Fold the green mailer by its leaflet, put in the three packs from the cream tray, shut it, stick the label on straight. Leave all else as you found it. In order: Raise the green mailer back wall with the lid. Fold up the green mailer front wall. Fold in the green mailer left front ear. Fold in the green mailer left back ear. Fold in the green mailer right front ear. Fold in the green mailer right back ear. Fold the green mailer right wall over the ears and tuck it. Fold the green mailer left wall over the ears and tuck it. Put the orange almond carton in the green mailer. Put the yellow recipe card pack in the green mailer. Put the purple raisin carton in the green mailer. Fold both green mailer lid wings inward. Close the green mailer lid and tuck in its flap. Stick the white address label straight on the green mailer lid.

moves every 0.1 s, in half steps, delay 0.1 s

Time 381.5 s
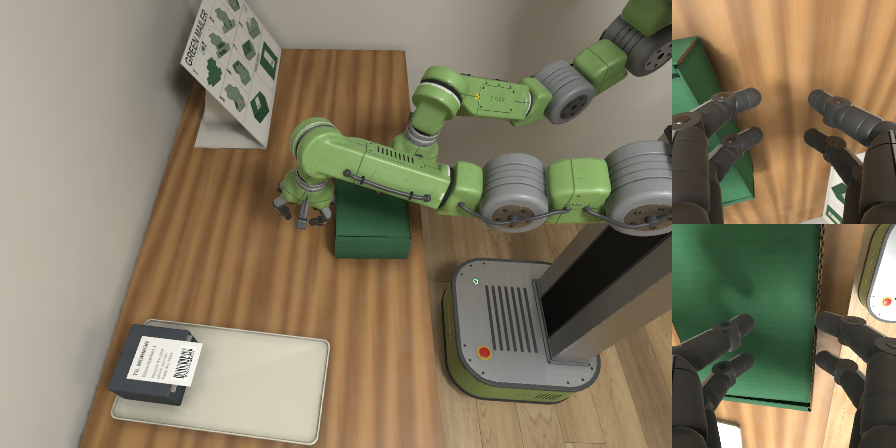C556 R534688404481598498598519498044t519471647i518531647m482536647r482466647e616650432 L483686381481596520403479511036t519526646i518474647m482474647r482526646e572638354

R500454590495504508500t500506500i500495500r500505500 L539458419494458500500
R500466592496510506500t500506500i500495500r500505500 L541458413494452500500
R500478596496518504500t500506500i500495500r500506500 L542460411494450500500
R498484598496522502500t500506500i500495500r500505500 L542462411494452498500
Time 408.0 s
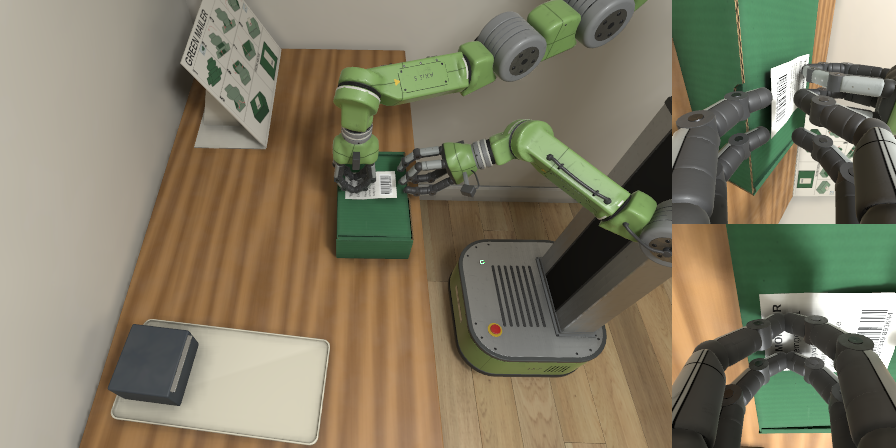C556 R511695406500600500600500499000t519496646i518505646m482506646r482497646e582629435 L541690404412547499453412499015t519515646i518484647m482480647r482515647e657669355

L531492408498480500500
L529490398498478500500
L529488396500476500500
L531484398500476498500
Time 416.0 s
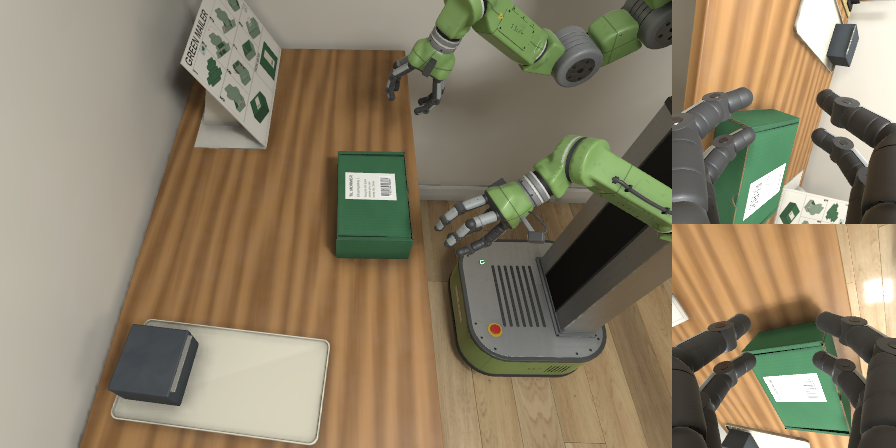C556 R541671449468595504589531467051t518467646i518533646m482533646r482467646e627650457 L556678360422556472448417481050t519533646i518467647m482467646r482533647e675663353

done
